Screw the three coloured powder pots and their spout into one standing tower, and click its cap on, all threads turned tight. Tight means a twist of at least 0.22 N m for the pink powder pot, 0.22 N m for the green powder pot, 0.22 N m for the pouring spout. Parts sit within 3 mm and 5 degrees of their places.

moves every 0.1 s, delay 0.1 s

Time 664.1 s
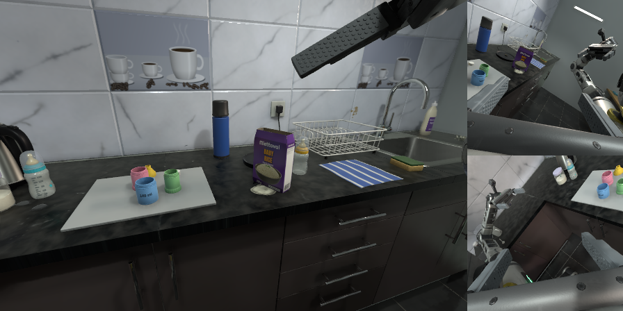C520 R511492286414550510531537588110e592523307 L417508279583507555555477420110e377536184

hold
R500498500 L500498500e500498500
R500493500e500493500 L500493500e500493500
R500486500e500486500 L500485500e500485500
R500479500e499479500 L500479500e499483502
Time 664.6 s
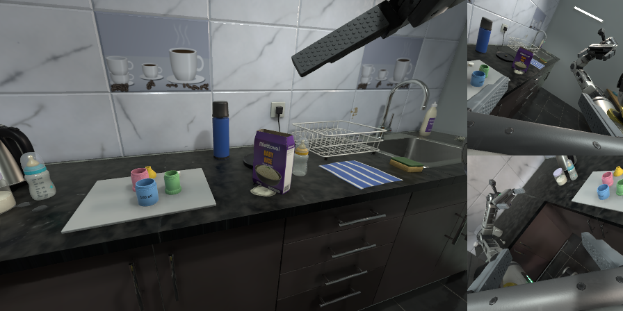C520 R511492286414550510531537588110e592523307 L417508279583507555555477420110e377536184

R500474500e497475501 L500474500e497487507
R500475500e498476500 L500474500e497486506
R500478500e500478500 L500478500e499481502
R500479500e500480500 L500480500e500479500
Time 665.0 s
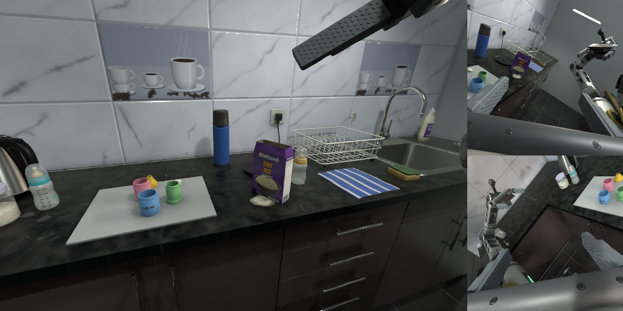C520 R511490286414550510531537588110e591522308 L417506279583507555555477420110e377539186

R500480500e500480500 L500480500e500480500
R500480500e500480500 L500480501e500480500
R500480500e500479500 L500479501e500479500
R500480500e501479500 L500479500e500477499
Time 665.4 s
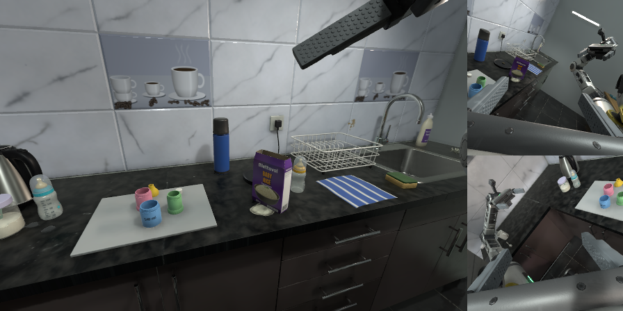C520 R511490286414550510531537588110e591522308 L417506279583507555555477420110e377539186

R500479500e501479500 L500479500e500477499
R500479500e501479500 L500480500e501476498
R500483500e503482499 L500484500e503471493
R500491500e503489499 L500490500e503477493
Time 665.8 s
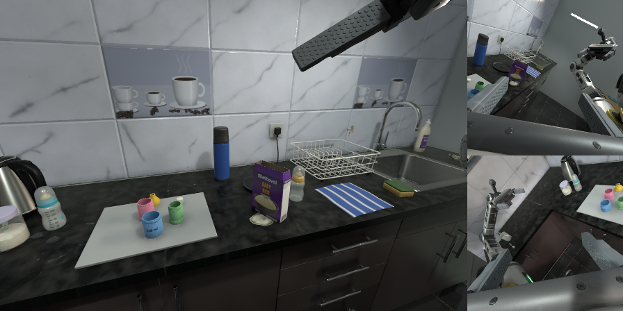C520 R511491286414550510531537588110e591523308 L417507279583507555555477420110e377539185

hold
hold
hold
hold
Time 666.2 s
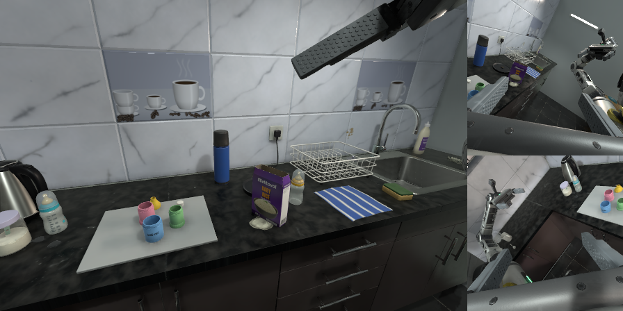C520 R511492286414550510531537588110e592523307 L417508279583507555555477420110e378535184

hold
B502500503
B510500514
B521501530
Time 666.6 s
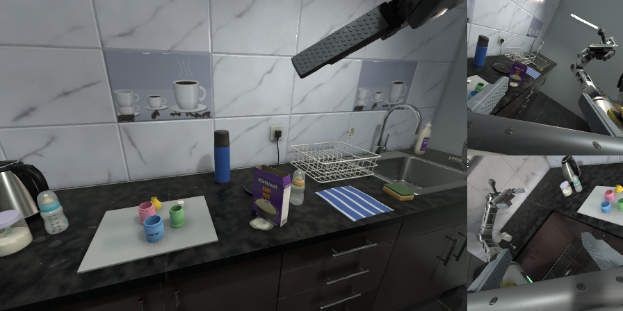C520 R511492286414550510531537588110e592523307 L417508279583507555555477420110e377536184

R498500502 L498501501 B532501546
B540502558
B546503566
B548503570
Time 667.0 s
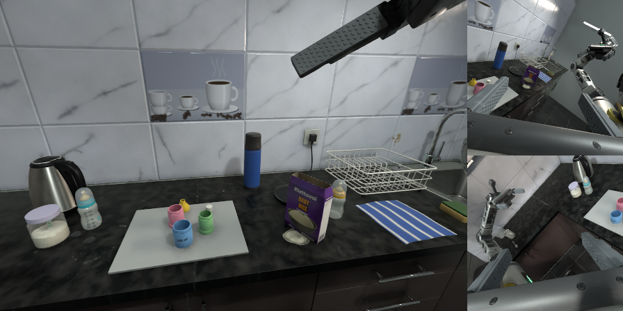C520 R511492286414550510531537588110e595522303 L417508279583507555555477420110e378535184

B547503569
B543502563
B536502552
B527501539
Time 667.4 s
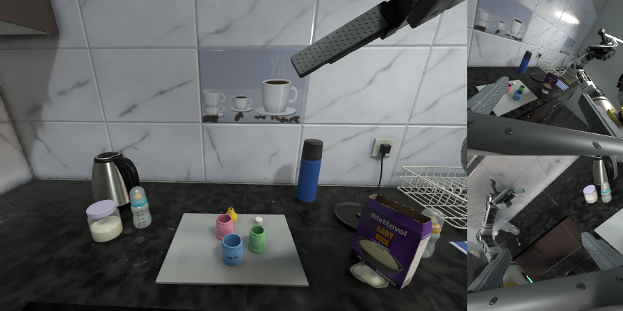C520 R511492286414550510531537588110e594522304 L417508279583507555555477420110e378535184

B516501523
hold
L502499500
hold
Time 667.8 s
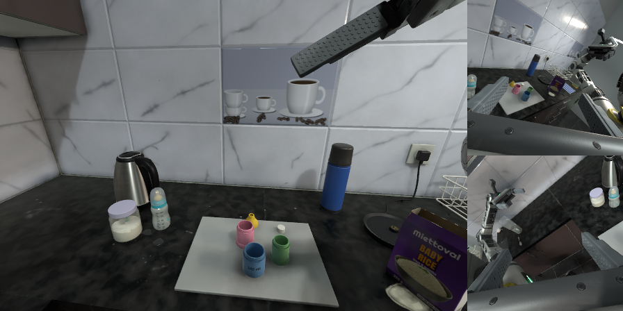C520 R511492286414550510531537588110e592522308 L417508279583507555555477420110e378535183

hold
L499501500
hold
hold
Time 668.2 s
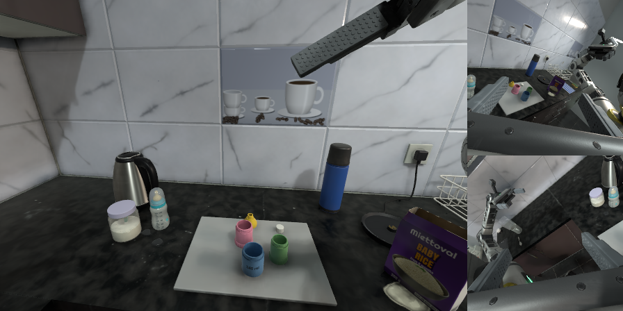C520 R511492286414550510531537588110e592522307 L417508279583507555555477420110e377536184

hold
R498507506503501497500 L506507503501499499500
R497515514507503493500 L513516507503497499500
R494527525512505488500 L522528514506495498500
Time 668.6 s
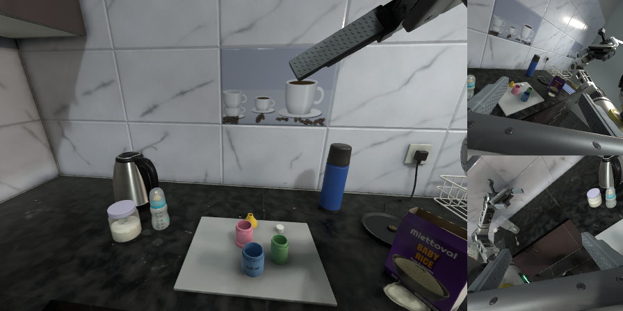C520 R510495288417553514535531589110e591523308 L420511280582505557556478420110e379533181

R492538535517507483500 L530538519508494496500
R491544542520508479500 L535545523508493496500
R491546544521509478500 L538547523508493497500
R491547545522508477500 L540547523508494498500
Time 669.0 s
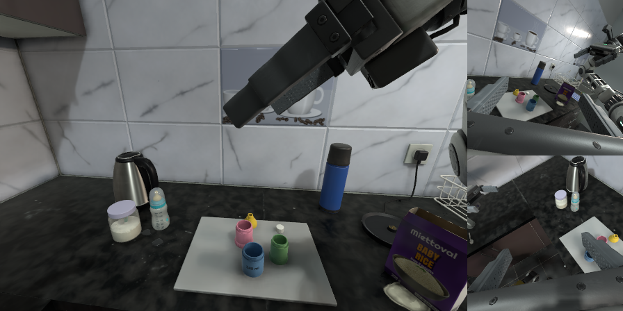C520 R507510303434566535547500588110e589523309 L432527288577495563562483423110e379534181

R492548546522506476497e493500504 L541546524506495498495
R493548546520503475500e493501504 L542545526505495499500
R495547546518501474496 L543544526504495501496
R495548545515497473500 L544543527503496502500
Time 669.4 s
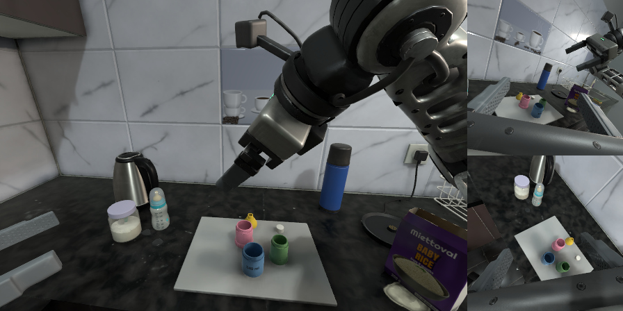C520 R504531322462570560545457579103e585524312 L450546298572488568567488427101e375552195

R496548544511494471494 L545542528501497503494
R499549544505489469500 L546541529499498505500
R500549543499483468490 L547539530497499507493
R504549540490474468500 L549538532495500509500
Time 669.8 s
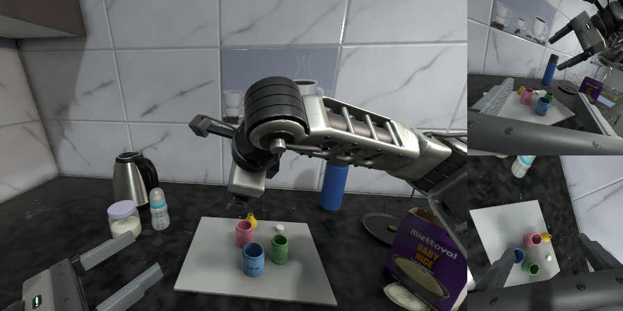C520 R503552341486574566510435575087e579530316 L469564310570491571571492430088e381573215

R507548536481467469490 L550537533494501511493e522503563
R509545533476462474500 L551536533493502512500e526498562
R509542529473460479494 L550536532492502511495e531493560
R508543523473459484500 L546537530492502511500e533490554
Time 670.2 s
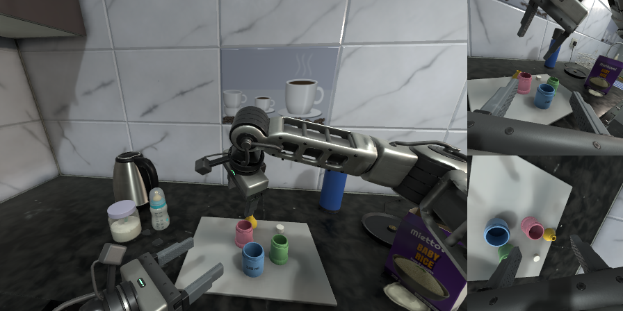C520 R506572356495593537448466579071e577535317 L491580323571508570570497429076e390576240

R506543517475461489500 L539536528493502511500
R504536508481470494500 L527530521494501508500
R502524502488481497500 L515521513496501505500
R501512499495491499500 L506511506
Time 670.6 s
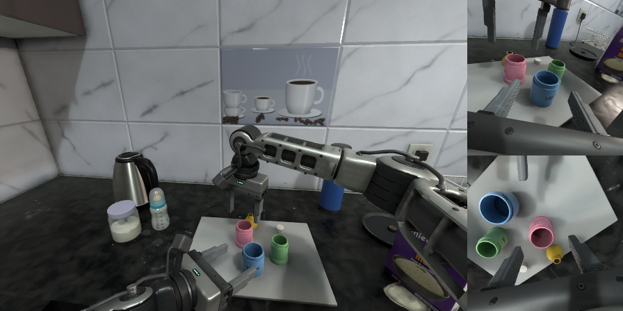C520 R508588361499600503413498549071e569540320 L505594332571524566568500427076e403573259

L502503503499500501500
L500500501
hold
R500500501 L501500501
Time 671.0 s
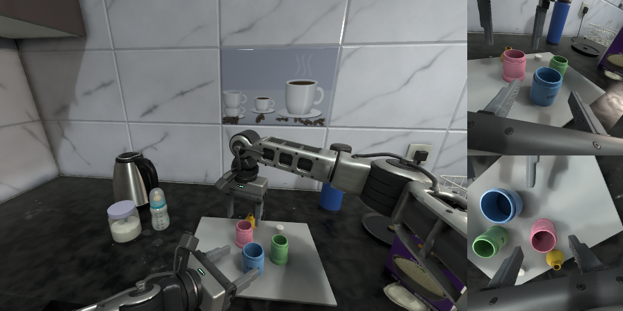C520 R508590361500600500411500545071e568542320 L506596334571526566568500427076e405572262

R500506500 L505503503
R501513500500500499500 L510507507
R501522499 L516511512
R501526499 L519511517
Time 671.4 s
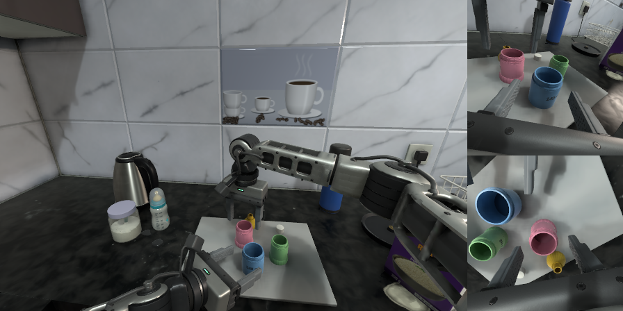C520 R509594361500600500411500545071e568543320 L509598336571526566568500427076e408573263

R501523499 L517509515
R501515500 L512505510
R500507500 L506502505
R500502500500500500460 L501500502500500500460
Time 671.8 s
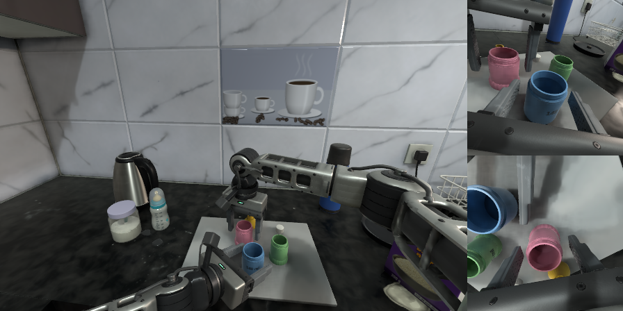C520 R509602361500600500411500545071e568547320 L516601341571526566568500427076e417575267

R500500500500500500460 L499500500500500500460
R500500500500500500460 L499500500500500500460
R499500500500500501490 L500500500500500500490
R500500500500500500490 L500500500500500500490
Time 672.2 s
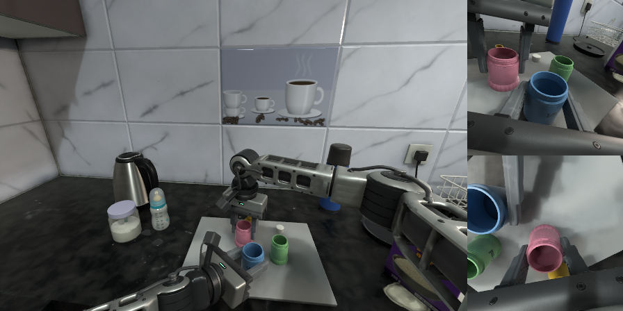C520 R509602361500600500411500545047e568547320 L515601341571526566568500427052e417575267

R500500500500500500490 L500501500500500500490
hold
L500502500
hold
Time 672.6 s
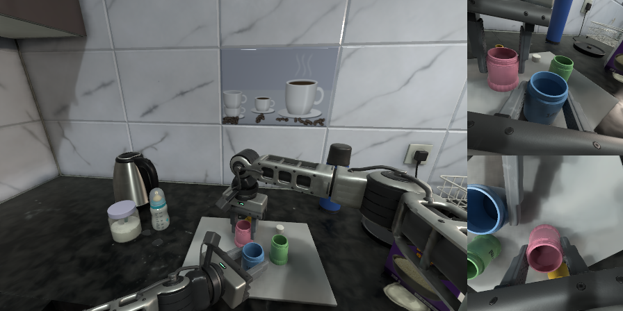C520 R509602361500600500411500545047e568547320 L515601341571526566568500427052e417575267

hold
hold
hold
R500492500500491500500
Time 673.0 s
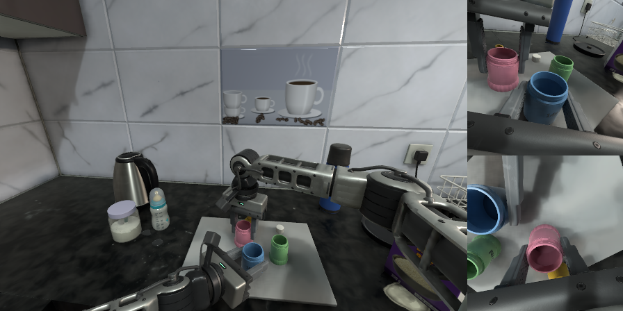C520 R509602361500600500411500545047e568547320 L515601341571526566568500427052e417575267

R500483499500481500500
R501470496500466500500
R502462491500452500500
R503460482500444500500
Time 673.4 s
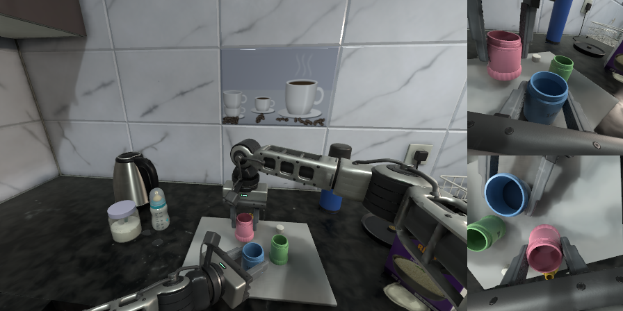C520 R509593360500600500400500510047e569544320 L515601341571526566568500427052e417575267

R505468473500442499500
R507481464499442499500
R508494460499446500500
R506503467499460500500
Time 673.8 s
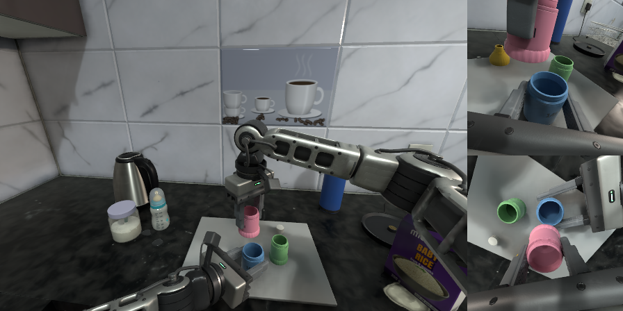C520 R511582347500600500427500432047e575539318 L515601341571526566568500427052e417575267

R504508479499476500500
R501506491499489500500
hold
hold
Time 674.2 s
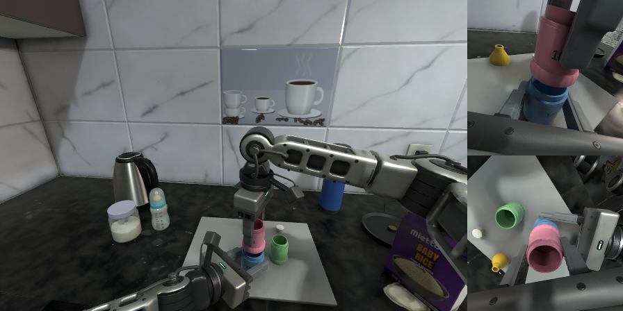C520 R513584339500600500452500412047e580540316 L515601341571526566568500427052e417575267

R500505500500499500500
R500509500500498500500
R500511500500498500500
R500510500
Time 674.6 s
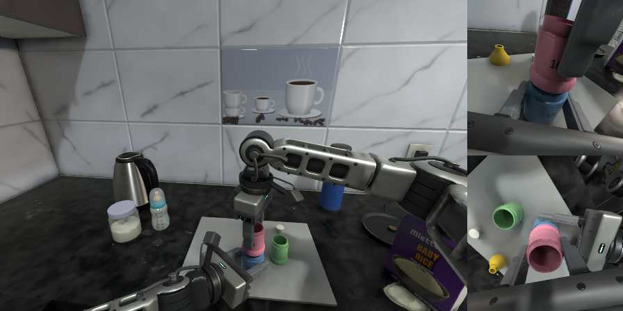C520 R513586339500600500454499411047e580541316 L515601341571526566568500427052e417575267

R500509500501499500500
R500507500
hold
hold
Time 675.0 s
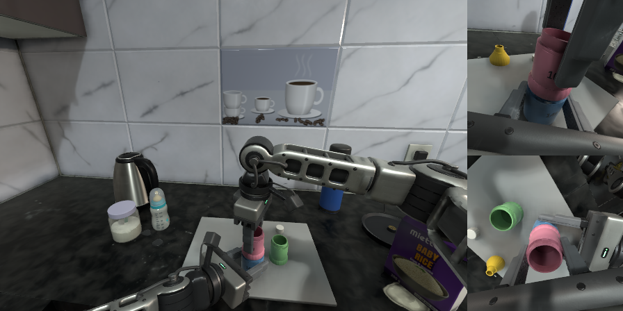C520 R513588339500600500455500411047e581542316 L515601342571526566568500427052e417576267

R500505501500519500500e501498500
R500505501500540500500
R500505501500552500500
R500505501500557500500
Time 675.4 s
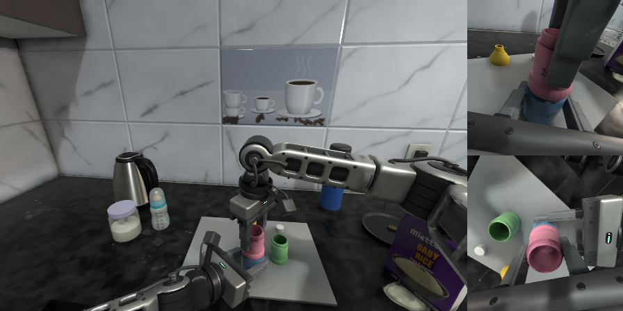C520 R513588339500600500419500441047e581541316 L515601342571526566568500427052e417575267

R500505501500560500500
R500505501500560500500
R500505500500560500500
R500505500500560501500e503499499
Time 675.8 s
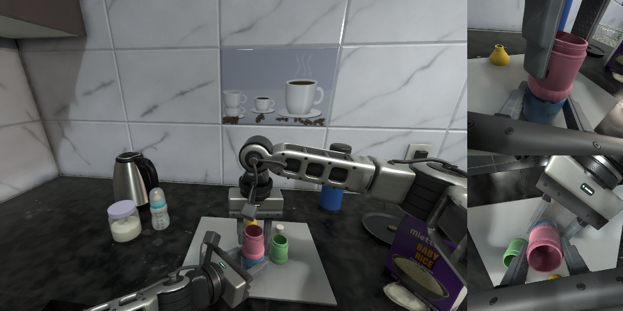C520 R513588339500600500403500523047e580542316 L515601342571526566568500427052e417575267

R500504500500560501500
R500504500500560500500
R500504500500560501500
R500504500500560501500
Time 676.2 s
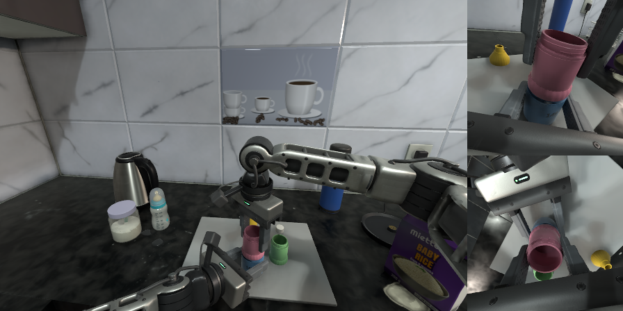C520 R513589339500600500445500584047e581542316 L515601342571526566568500427052e417575267

R500504500500560500500
R500504500500561500500
R500504500500561500500e501499500
R500504500500560500500e500497500
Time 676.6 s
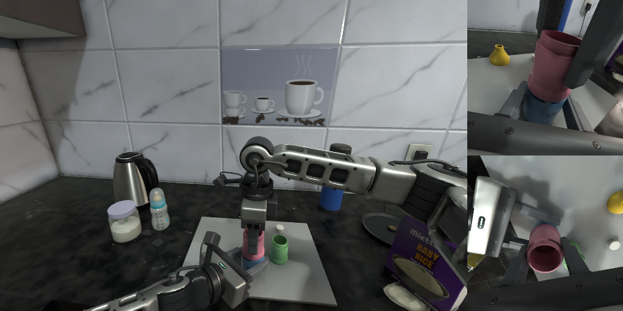C520 R513589339500600500529500596047e581542316 L515601342571526566568500427052e417575267

R499504500500560500500
R499503500500560500500
R499503500500560500500
R499503500500560500500
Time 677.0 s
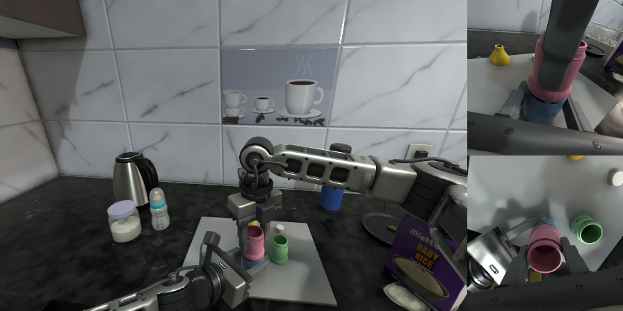C520 R513589339500600500596500529047e581541316 L515601342571526566568500427052e417575267

R499503500500560500500
R499503501500560500500
R499503501500560500500
R499503501500560500500e501498500
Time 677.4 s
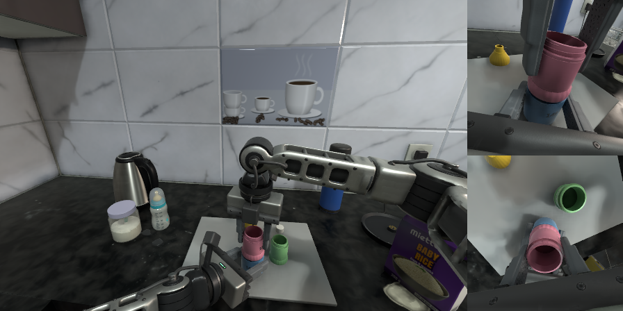C520 R513589339500600500589500455047e581542316 L515601342571526566568500427052e417575267

R499503501500560500500
R499502501500559500500
R500502501500552500500
R500502501500542500500
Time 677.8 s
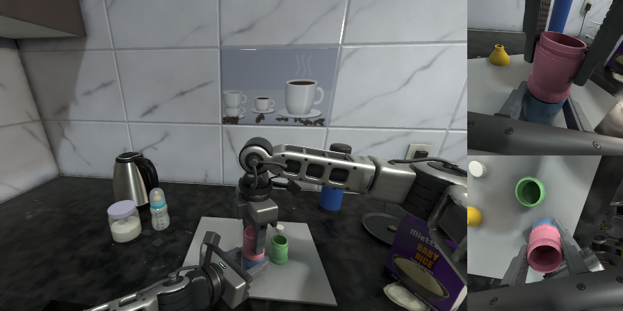C520 R512589339500600500525500403047e581541316 L515601341571526566568500427052e417575267

R500502501500525500500
hold
hold
hold
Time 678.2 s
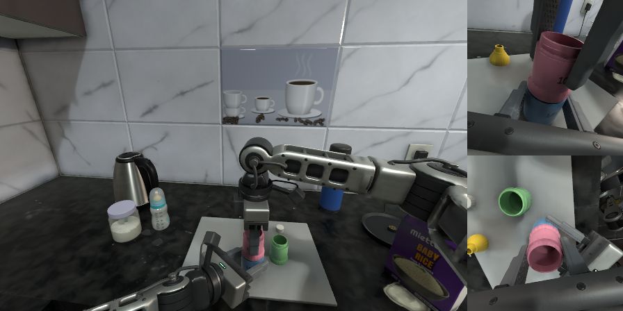C520 R513589339500600500496500400047e581542316 L515601342571526566568500427052e417575267

R500500500
hold
hold
hold
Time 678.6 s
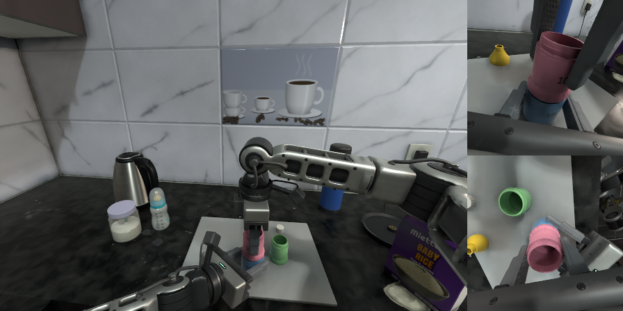C520 R513589339500600500496500400047e581542316 L515601341571526566568500427052e417575267

R500500501500500500523
hold
hold
hold
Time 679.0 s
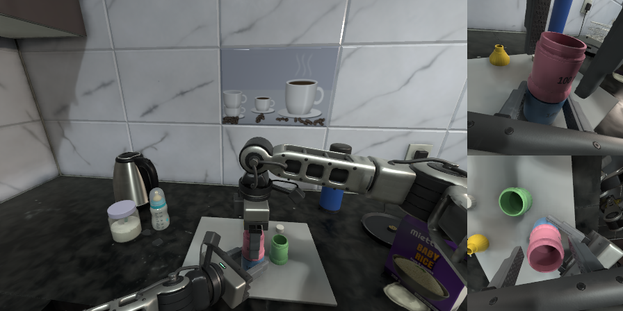C520 R513589339500600500496500400070e581542316 L515601341571526566568500427052e417575267

R500498500500497500500
R500493500500490500500
R500483500500480500500
R500470500500465500500
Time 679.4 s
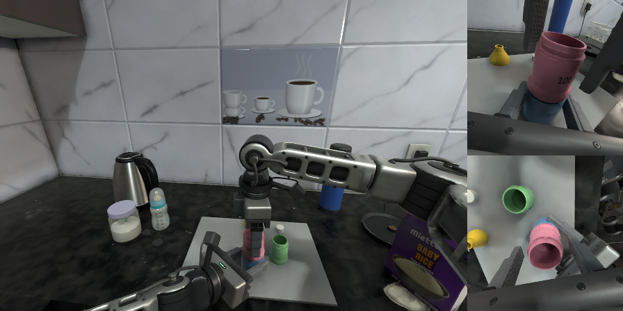C520 R513586339500600500511500401070e581540316 L515601341571526566568500427052e417575267

R500459500500453500500
R501455500500446500500e495475500
R504457502500444500500e499469497
R510465505500443499500e503474495
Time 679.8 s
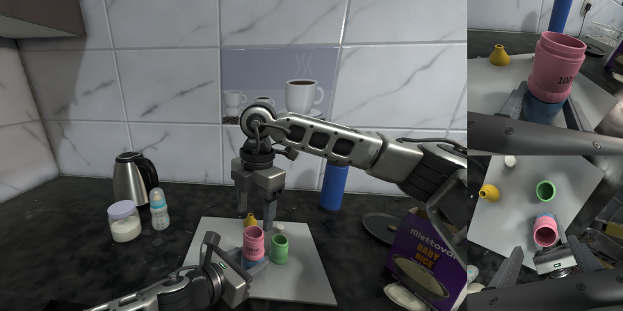C520 R513569339500600500569500427070e579534316 L515601341571526566568500427052e417575267

R519478508500443499497e510484493
R529494513500443500500e519497491
R534507516500443500500
R532519514500443500500
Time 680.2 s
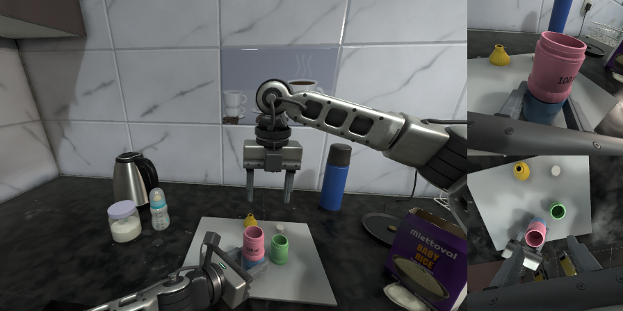C520 R522562343500600500600500502067e583527314 L515601341571526566568500427052e417575267

R524527511500443500500
R515534507500443500500
R507539504500443500500
R501542501500445500500
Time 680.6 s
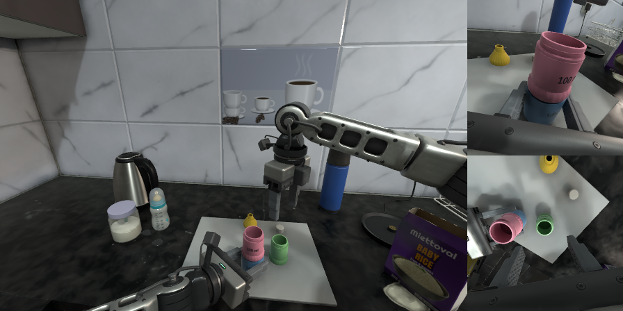C520 R531575347500600500565500576067e591534310 L515601341571526566568500427052e417575267

R498539499500453500500e504511498
R498529499500466500500
R498517499501479500500
hold
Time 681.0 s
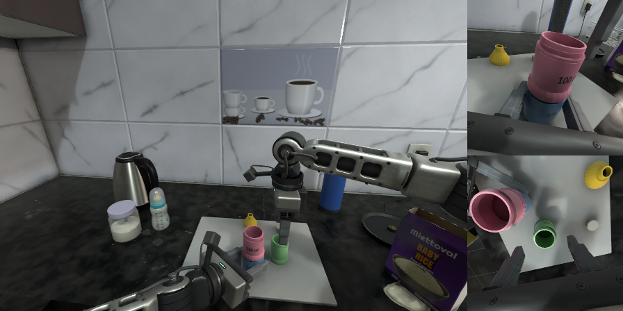C520 R531589347500600500510500599067e592539310 L515601341571526566568500427052e417575267

R500502500500498500500
hold
hold
R499506500
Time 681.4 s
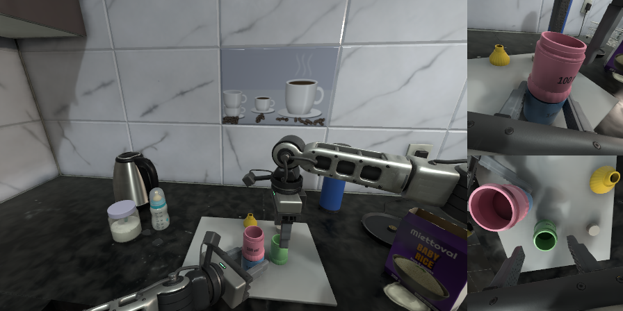C520 R531590347500600500506500600067e593540310 L515601341571526566568500427052e417575267

R499513500
R500522501
R500526501
R500522500
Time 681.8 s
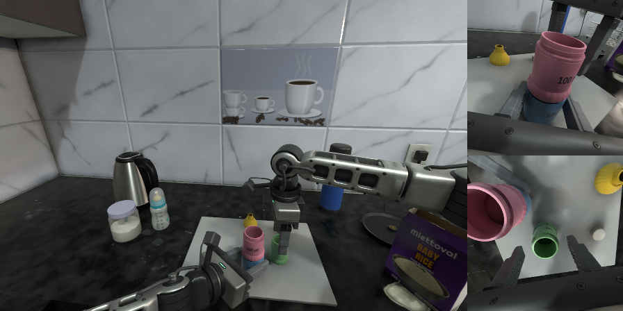C520 R531597347500600500506500600067e592542310 L515601341571526566568500427052e417575267

R500515500
R500507500
R501503500500500500460
R500500500500500500460
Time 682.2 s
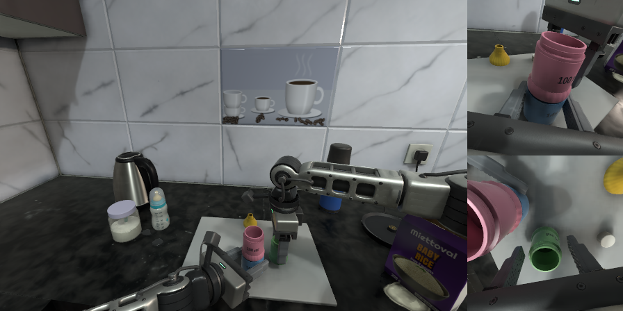C520 R531602347500600500506500600067e592544310 L515601341571526566568500427052e417575267

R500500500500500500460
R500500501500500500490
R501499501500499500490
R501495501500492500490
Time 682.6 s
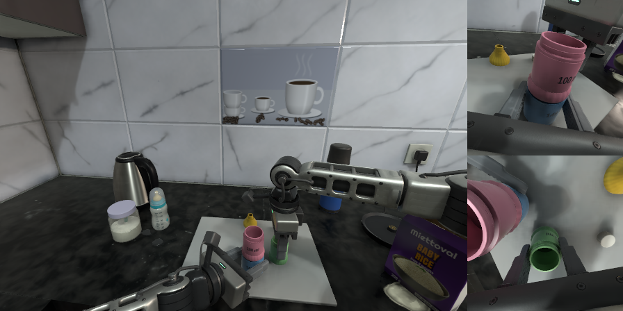C520 R531602347500600500506500600042e592544310 L515601341571526566568500427052e417575267

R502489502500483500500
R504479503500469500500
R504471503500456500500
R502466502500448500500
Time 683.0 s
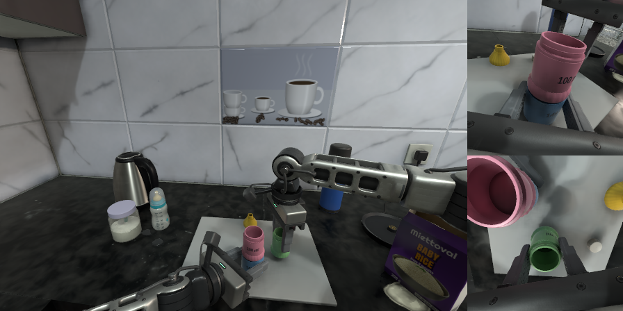C520 R532596348500600500472500596043e593543310 L515601341571526566568500427052e417575267

R498465500499444500500
R494464498499443500500e494484503
R491465496500443500500
R489468495500443500500
